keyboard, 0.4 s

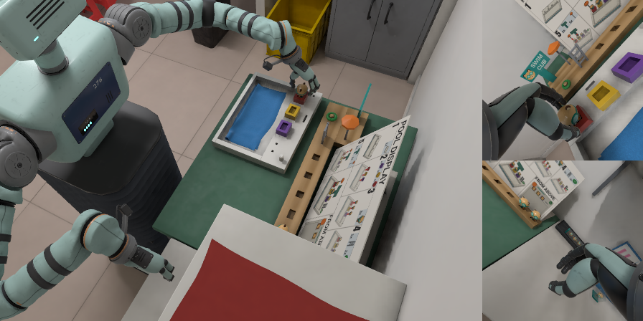R -248 905 244, 0 100 0, 90 0 -44, 24, tips 12 21 104, 18 58 105, 4 58 105. L 132 972 831, -4 100 4, -89 -5 46, 46, tips 12 -10 105, 17 -68 105, 3 -68 106. Base. Camera 1056, -6 86 51, 100 6 0

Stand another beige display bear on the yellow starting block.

L> r5 z3 middle 1 0 -1
